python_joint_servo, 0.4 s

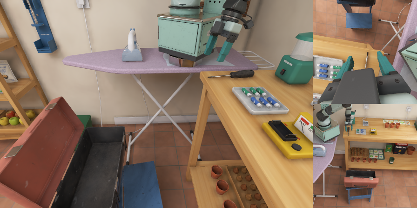R joints -24 50 53 139 -85 53 171, 160 236 1009, 22 -13 -97, -42 -91 2, 70. Camera 776 490 1224, -60 -55 -59, -68 74 0
arm.servo_j([-0.419, 0.877, 0.927, 2.420, -1.475, 0.925, 2.991])
arm.gripper.move(0.070)

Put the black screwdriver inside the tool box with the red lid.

arm.servo_j([-0.925, 0.657, 0.490, 2.366, -1.185, 0.571, 3.011])
